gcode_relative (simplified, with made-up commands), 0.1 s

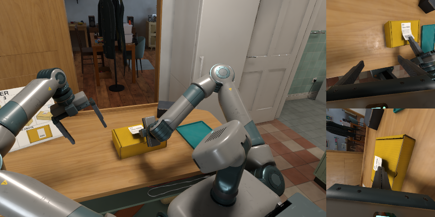R 602 -25 1007, 82 -8 -57, -57 6 -82, 0. L 572 231 1110, -4 -34 -94, -9 -94 34, 128. Base. Camera -177 358 1631, 73 -47 -49, -52 -85 5

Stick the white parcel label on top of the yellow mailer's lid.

T1 G91 G1 X0.0 Y0.0 Z0.0 A0.0 B0.0 C0.0 S0.3
